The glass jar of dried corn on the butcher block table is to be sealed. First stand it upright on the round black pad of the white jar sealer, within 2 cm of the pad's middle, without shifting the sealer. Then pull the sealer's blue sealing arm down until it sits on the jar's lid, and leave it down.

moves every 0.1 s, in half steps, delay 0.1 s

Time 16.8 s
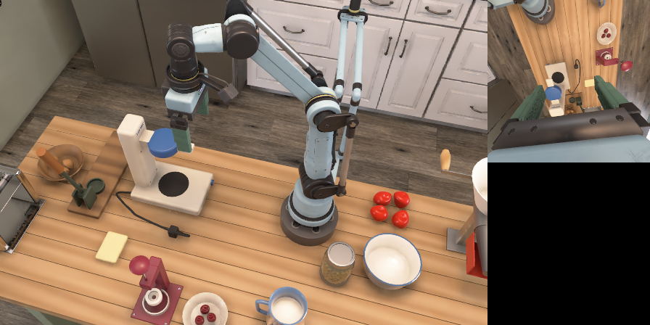C554 R471679402500600500472500404094

hold
R511512494500500497500
R529530486498500491500
R549550476496498488500
R564566469495498484500
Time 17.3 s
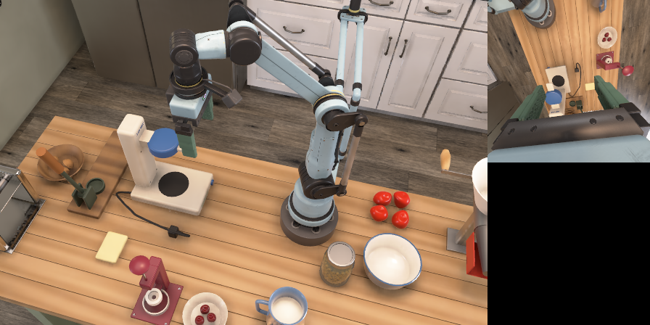C554 R475683400504600499472500404094

R574576465496498481500
R578578464494498479500
R578578464494498479500
R576578465494498479500
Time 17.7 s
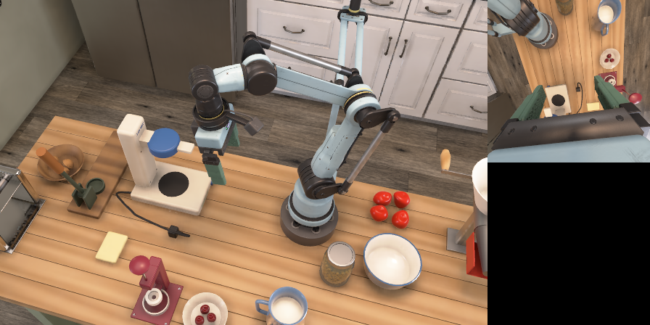C554 R490698393516599496474500404094

R575578464494500479500
R575576464494500479500
R578576464494498479500
R578576464494498479500
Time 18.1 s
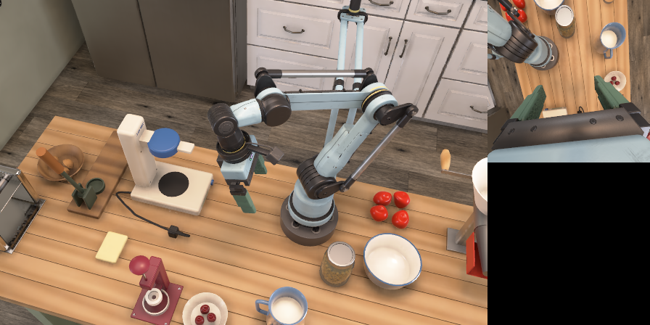C554 R507717385532594492475501403094

R576576465494498479500
R575576466494498479500
R578576467494498479500
R576576468494498479500
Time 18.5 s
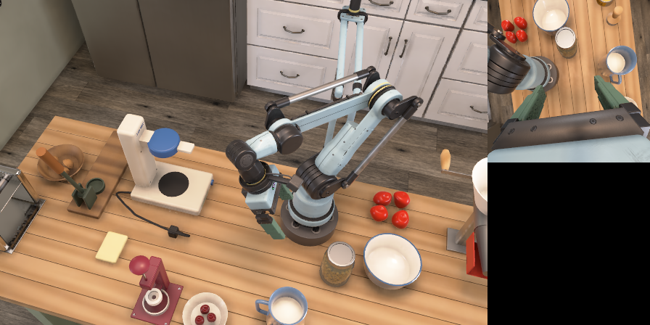C554 R523732378545589490476501403094

R576574471493498478500
R575572474493498478500
R566562481494498479500
R550546487497498482500
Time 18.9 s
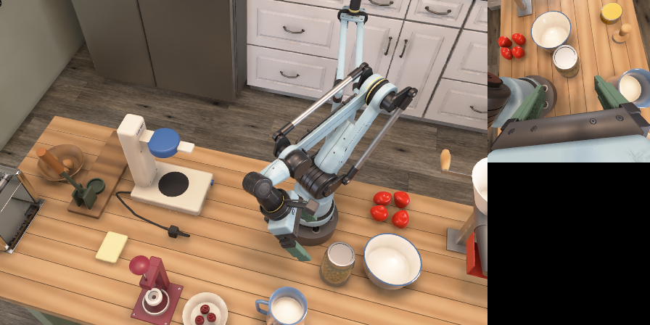C554 R538747373558580487478500402094

R527526492497498490500
R512510496
R502502499
hold
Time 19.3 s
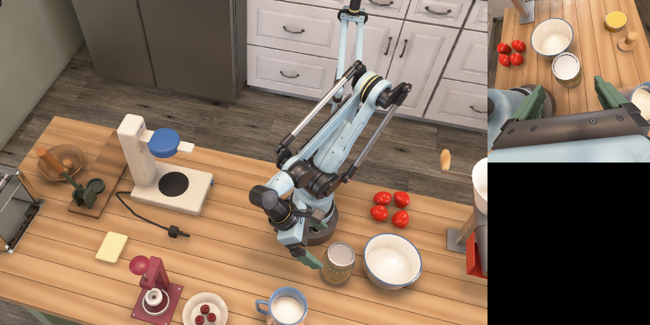C554 R542751372562577487479500402094

hold
hold
R502502499499500498500
R516516495500500493500
R532534493498498487500
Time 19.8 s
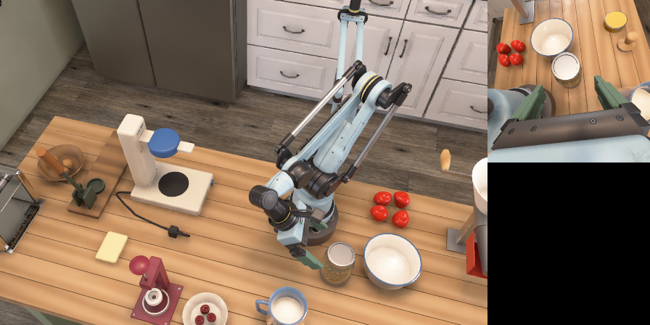C554 R543752371563576486479500402094

R542544493497496482500
R544544495497496482500
R538538494497496482500
R532532496498496484500
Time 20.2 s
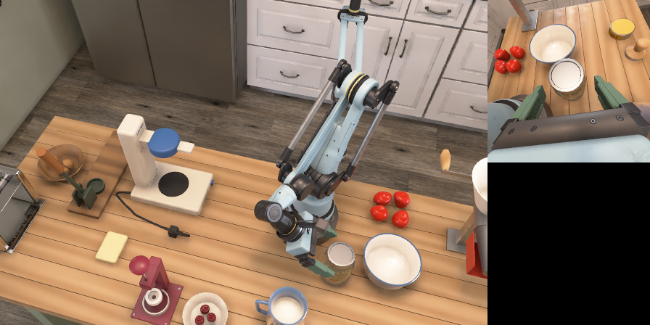C554 R550760370571569487481500402094

R525528496498498487500
R519524498498498491500
R510514500498498494500
R504506502
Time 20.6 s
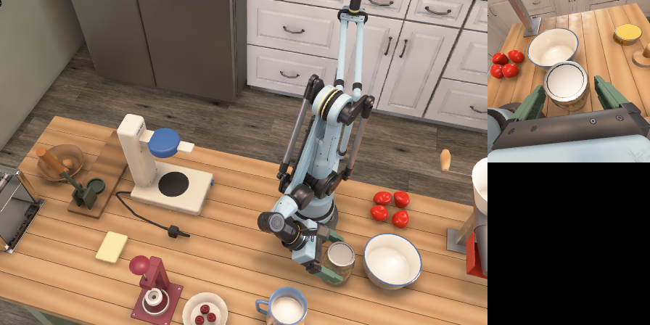C554 R555765369577562487484500401094

hold
R500500500500500500460
R499500498500500500460
R500500500500500500460
R500500500
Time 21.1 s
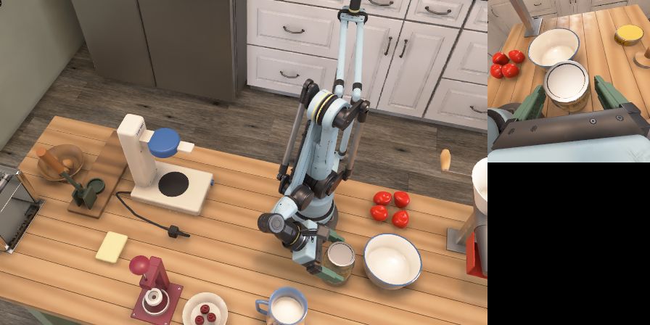C554 R555765370578562487484500401094

R500500500498502501460
R500500500500500500460
R500500500500500500490
R500500500500500500490
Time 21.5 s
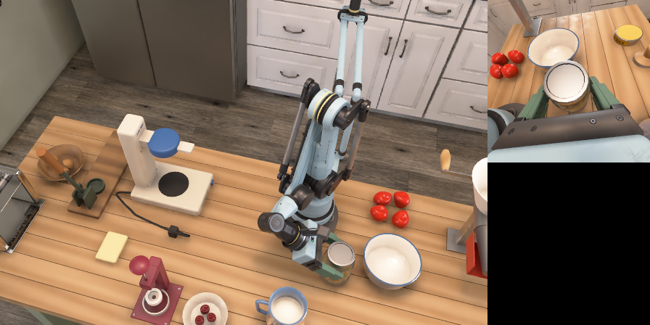C554 R555765370578562487483500401077

R500500500498500501490
hold
hold
R500500500500500500500
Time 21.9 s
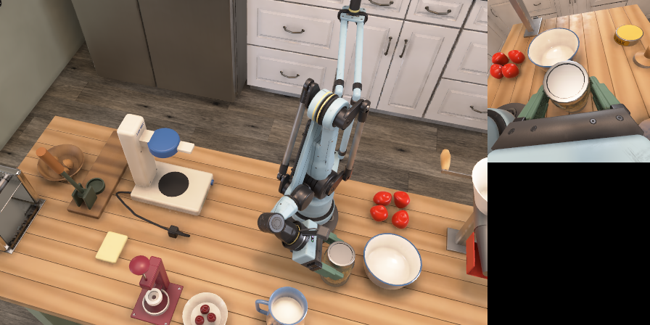C554 R555765370578562487483500401077

hold
hold
hold
R498486497500504500500
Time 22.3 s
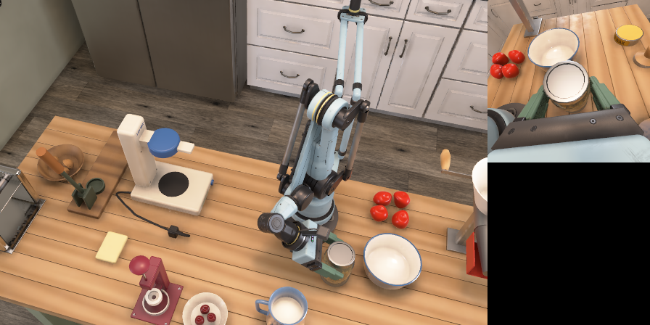C554 R555765370578562487483500401077

R490472493500510500500
R477462490502520499500
R465456486500528497500
R459458486499536498500
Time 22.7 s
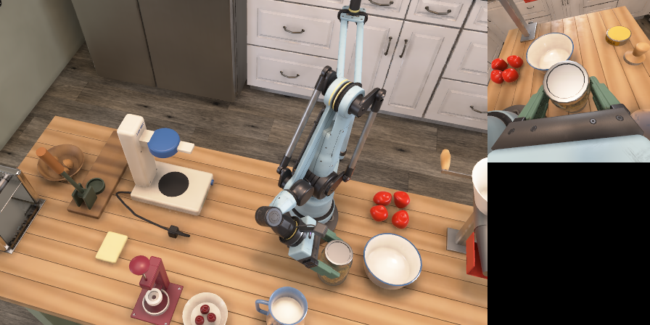C554 R552760368576562480474500403077

R456462488499538498500
R453470490500540500500
R450476493500540500500
R448482497500540500500
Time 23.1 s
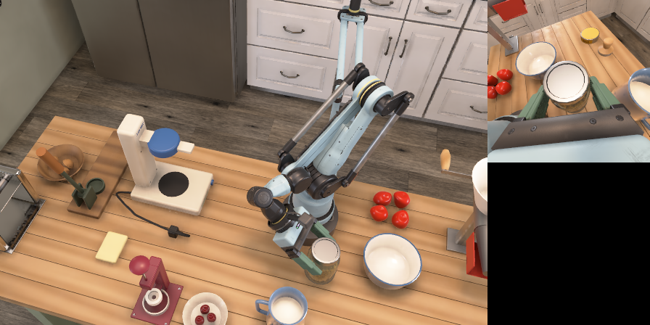C554 R543754366567562460449500414077

R446486501499540498500
R445490506499540498500
R443492510500540500500
R441494514500540500500
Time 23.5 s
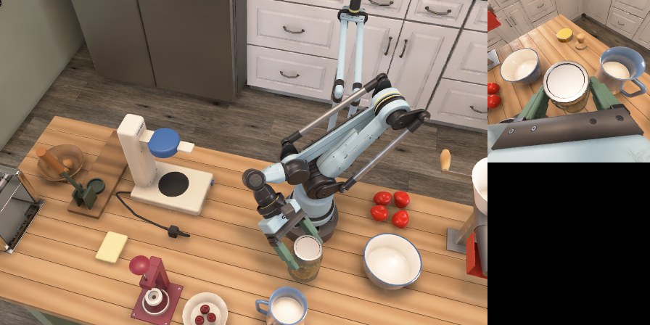C554 R532751367554562443427500431077

R439496518500540500500
R437498522499540498500
R436500528500540500500
R434500535500540500500
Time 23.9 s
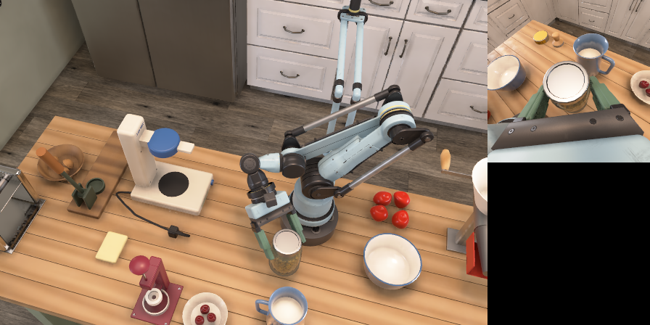C554 R520751371536562430411500454077

R431502542500540500500
R429502548499538498500
R426504555499540498500
R427504562500540500500
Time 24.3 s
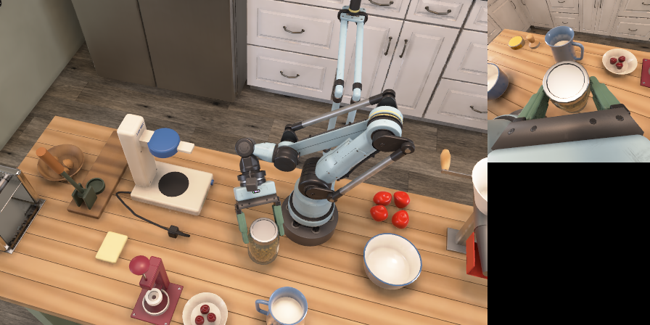C554 R506752380515562423402500480077

R428504567500540500500
R430504570500540500500
R431506572500540500500
R434504572500540500500
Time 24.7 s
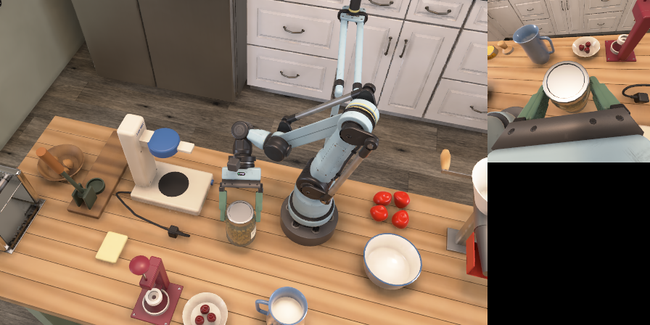C554 R492753393493562422400500509077

R432504573498540501500
R434502572498540501500
R434502572498540501500
R434500569500540500500
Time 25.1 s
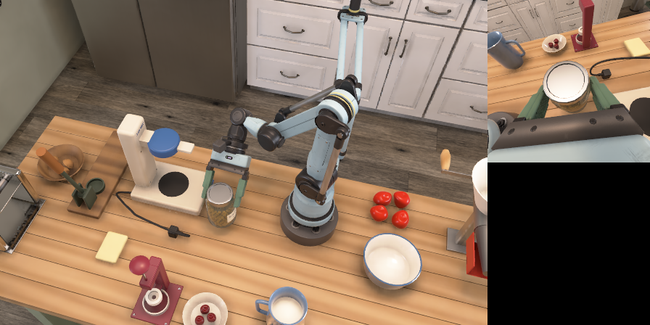C554 R479754408472562427407500536077

R433498568500540500500
R434496562498536501500
R438496557498534501500
R448496544498528501500
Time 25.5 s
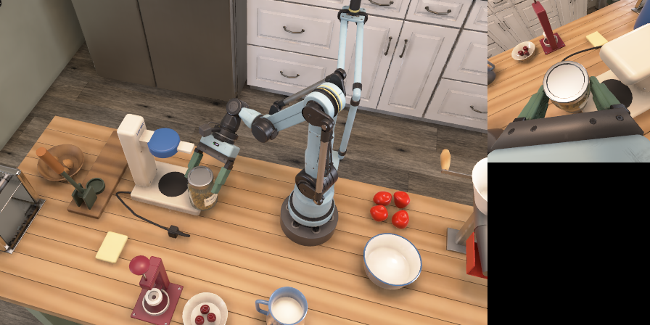C554 R465754423452562438421500561077

R463496530500520500500
R481496514
hold
R500498503498500501500
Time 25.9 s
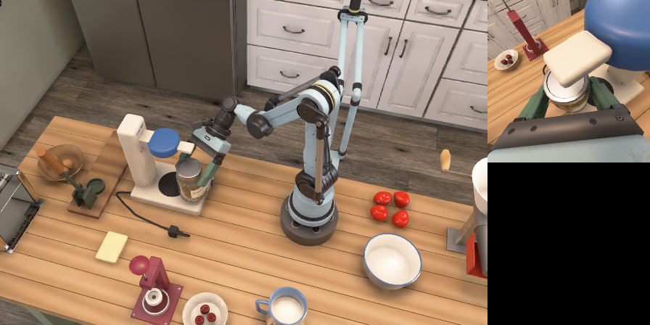C554 R460754427447562443427500568077

R501498502
hold
R495496506498504501500
R483496518498510501500
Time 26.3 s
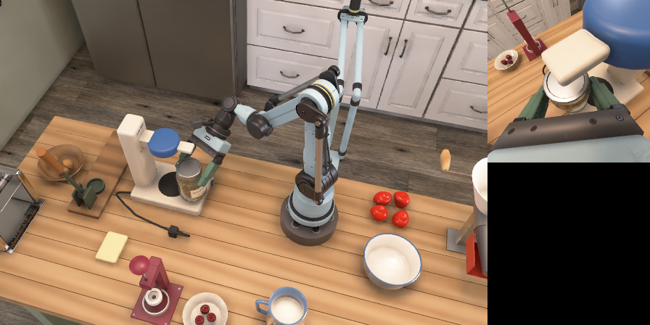C554 R460754427446562443427500568077

R470498533500516500500
R458500544500522500500
R454500542500524500500
R457502532498522501500
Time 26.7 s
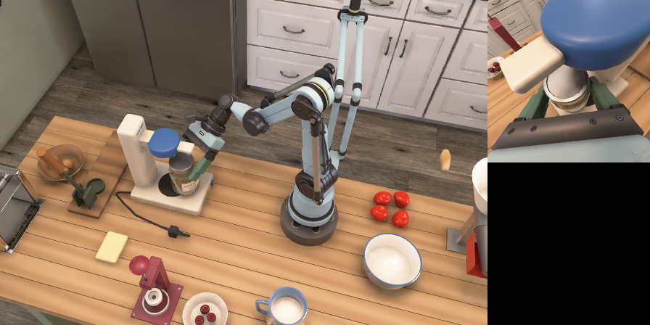C554 R453755434440562450436500577077

R463504518498516501500
R470508507500512503500
R483508500501508502500
R493508500
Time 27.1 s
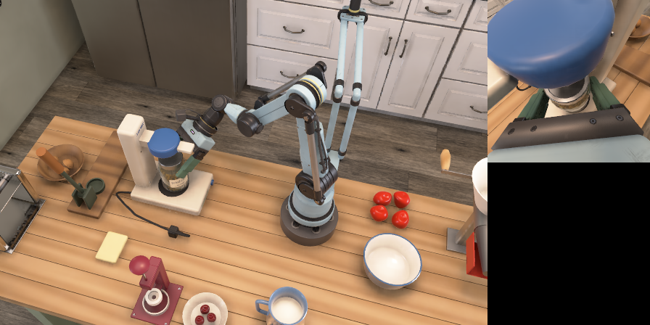C554 R446757437434561457445500584077

R500506500
R500504500
R500502500
hold
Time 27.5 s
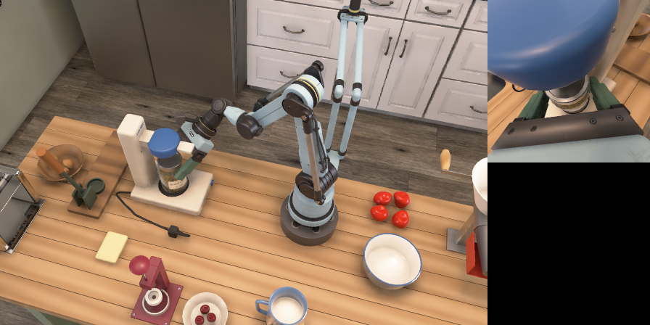C554 R445758437434562457446500584077

hold
R500498500
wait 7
R501498502500500500517
R500500500
hold
hold
hold
hold
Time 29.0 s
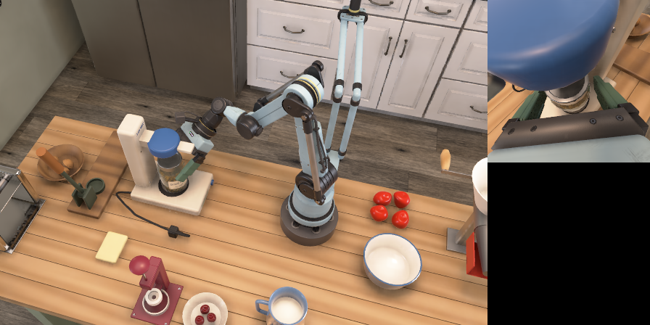C554 R445758437434562457446500584094

hold
R509492506
R524480512
R540460517498502501500
R554442515498502501471
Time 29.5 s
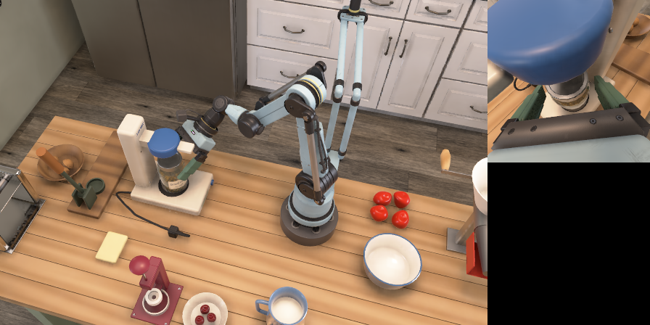C554 R447756438434562457446500584094

R562428509500500500500
R564420499500500497460
R556416491500498497460
R542416483502498499460
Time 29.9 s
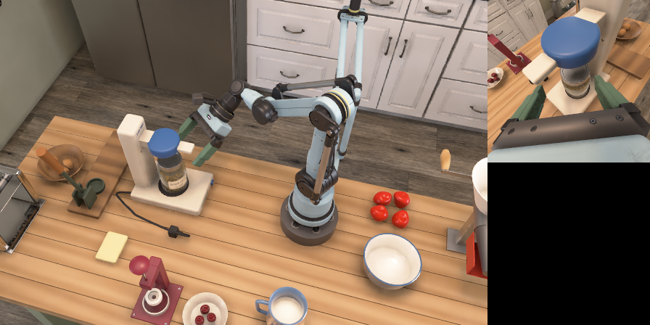C554 R461740440434562458446500584089

R524420479502498499460
R508428477502498499460
R490446477500498500460
R478466477500500500462
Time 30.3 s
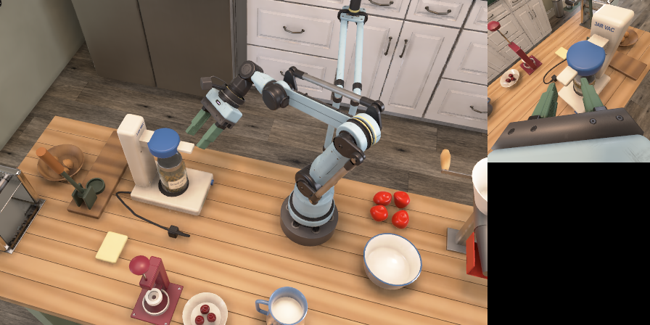C554 R465726436435563458445500584038

R472486479
R468502481500502497500
R476508488
R488504494
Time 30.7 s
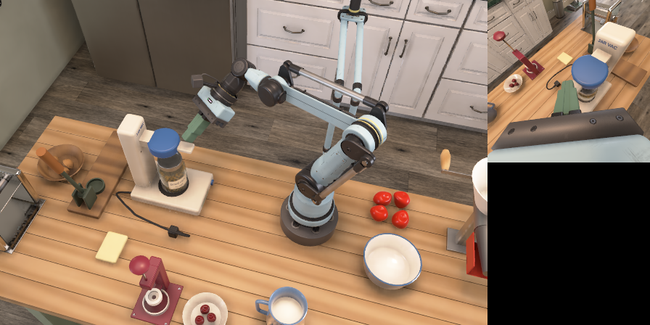C554 R460722432435564458446500584000

hold
hold
R500502500
R500508500
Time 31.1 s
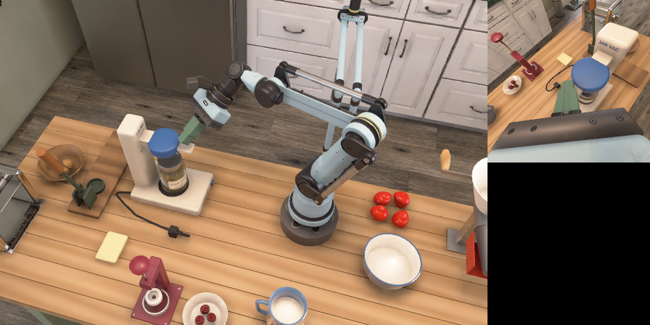C554 R458723431436564458446500584000

R499516498
R500526500
R498532501
R498536501
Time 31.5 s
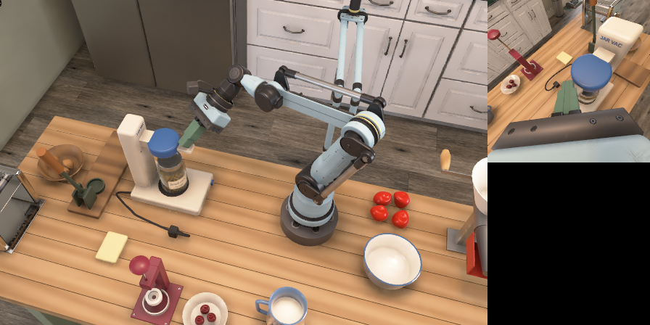C554 R458726431435564458446500584000

R500540500
R502542499
R502540499
R500536500
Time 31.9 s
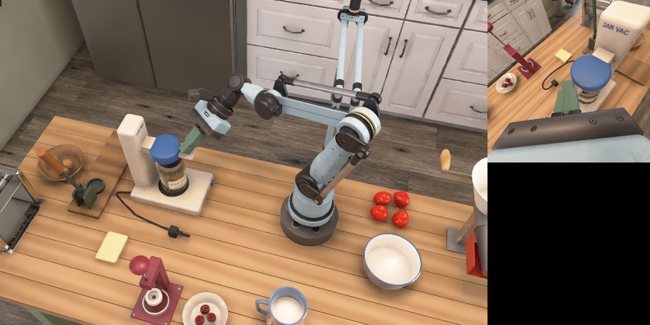C554 R458734431435564458446500584000

R500530500
R500528500
R503526500
R501522502
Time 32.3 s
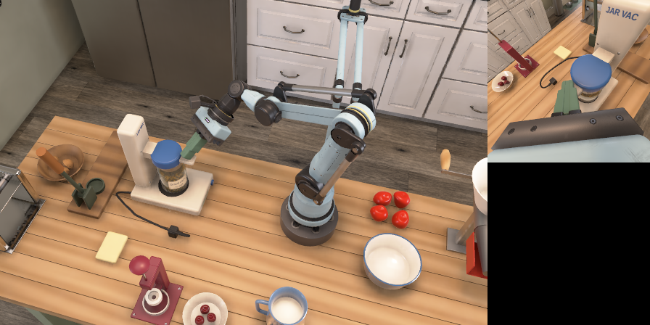C554 R458738431435564458446500584000

R500516500
R500512500
R502512499
hold
hold
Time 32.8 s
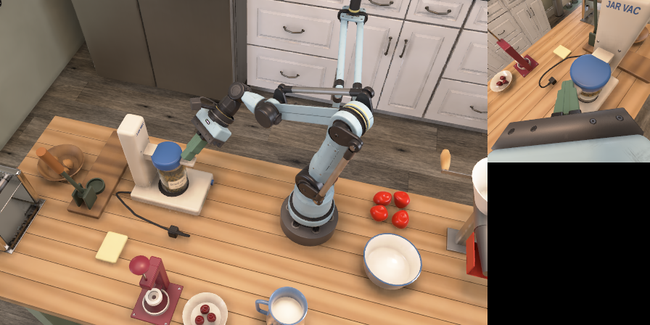C554 R458740431435563458446500584000

hold
R502494499
R502474499503500498540
R499444498502500499540
R500428500500500500540
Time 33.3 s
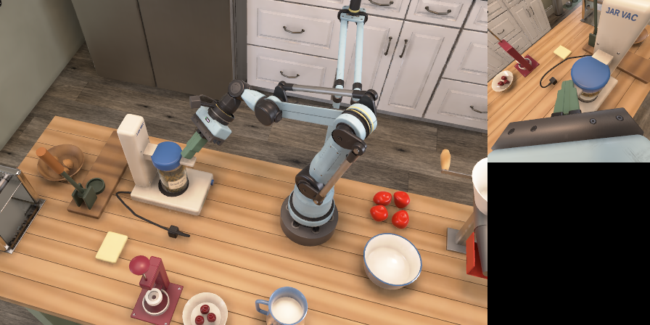C554 R458736431435564459446500584000

R500424500500500500540
R500428500500500500540
R499442498500500500540
R500458500500500500540
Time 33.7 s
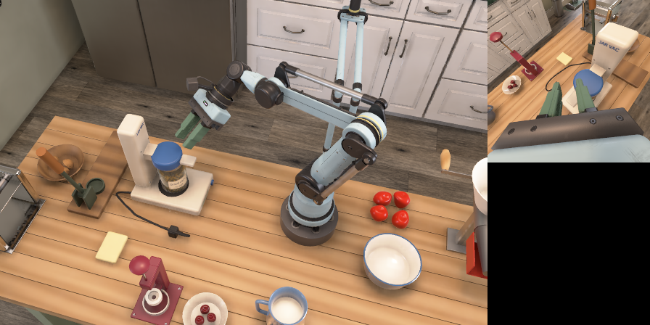C554 R458720431436565459446500584043

R500478500500500500540
R498492501498500501536
hold
R500500500
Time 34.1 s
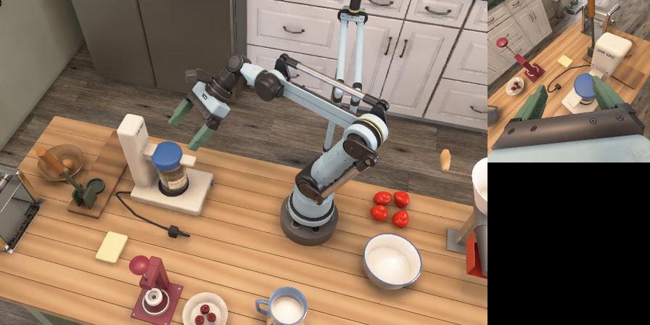C554 R458717431436564458446500584093

hold
hold
hold
hold
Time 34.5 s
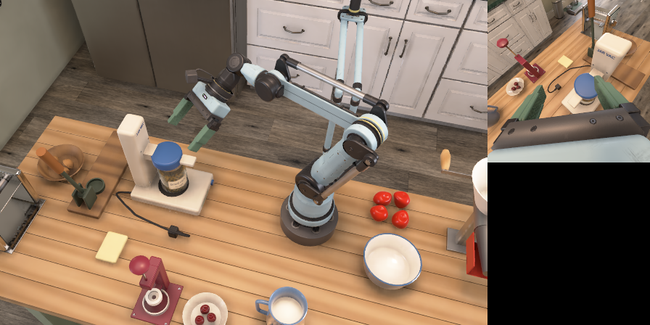C554 R458717431435564458446500584094

hold
hold
hold
hold
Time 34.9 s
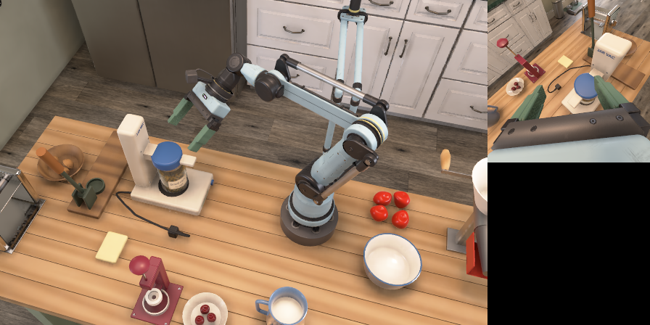C554 R458717431435564458446500584094

done
